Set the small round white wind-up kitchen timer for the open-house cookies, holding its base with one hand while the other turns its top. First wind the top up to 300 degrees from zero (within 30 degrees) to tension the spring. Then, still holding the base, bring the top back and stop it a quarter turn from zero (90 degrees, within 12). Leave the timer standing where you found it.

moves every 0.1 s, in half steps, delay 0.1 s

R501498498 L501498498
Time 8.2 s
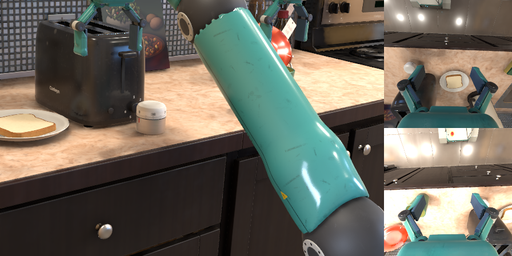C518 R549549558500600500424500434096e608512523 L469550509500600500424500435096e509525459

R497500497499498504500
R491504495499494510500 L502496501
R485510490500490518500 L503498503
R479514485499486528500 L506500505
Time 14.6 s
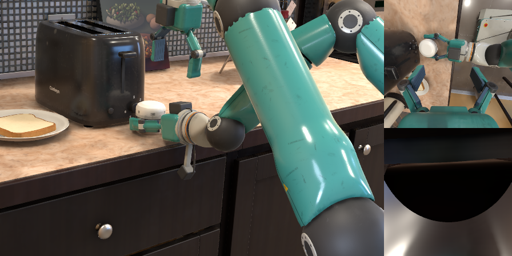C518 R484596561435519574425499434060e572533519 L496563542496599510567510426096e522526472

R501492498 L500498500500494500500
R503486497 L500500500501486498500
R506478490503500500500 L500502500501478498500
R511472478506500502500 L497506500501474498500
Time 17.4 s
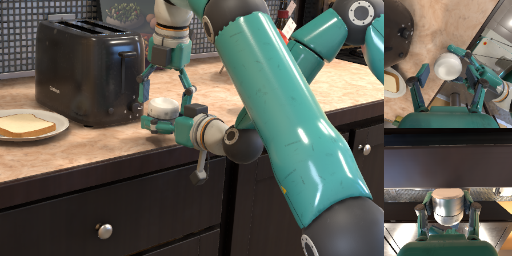C518 R491590547435509575424502435060e573528512 L492581545495599510592508461075e518527471

hold
hold
hold
hold
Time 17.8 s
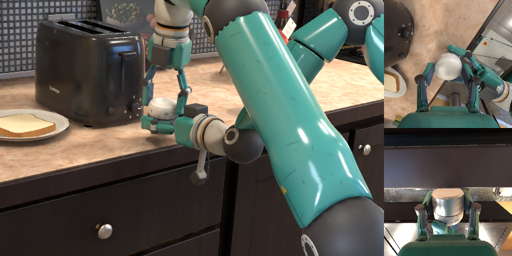C518 R491590547435509575424502435060e573528512 L492581545495599510592508461061e518527471

L501498498499518502500
L501498498496542505500
L501498498496574507500
L501496498495598509500
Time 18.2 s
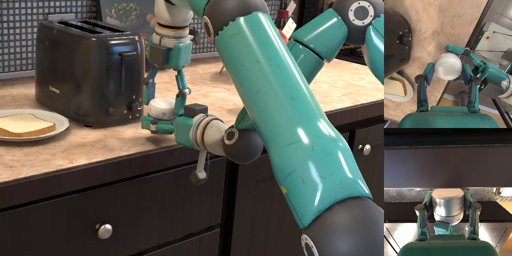C518 R491590547435509576424502435060e572528512 L492581545495599510581510443061e518527471

L501496498494610510500
L501498498492614512500
R501498498503498500500 L501498498492614512500
L501498498494614510500
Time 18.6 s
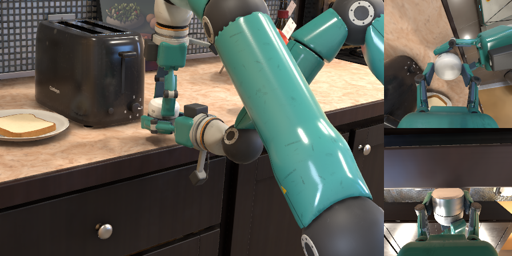C518 R491590547435509576424502435060e573528512 L492581545495599510515510402061e518528472

L503496497494614510500
L503496497492614512500
L501496498492614512500
L501498498492612512500
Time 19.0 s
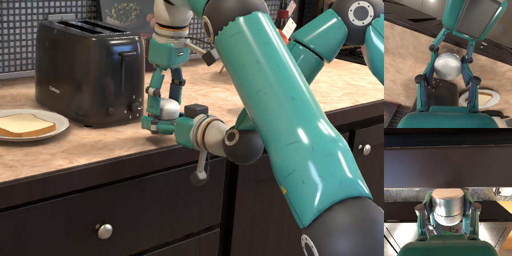C518 R491590547435509575424502435060e572528512 L492581545496599510437505422061e518527471

L501498498494612513500
L501496498494614513500
L501496498494614513500
L501496498494614513500
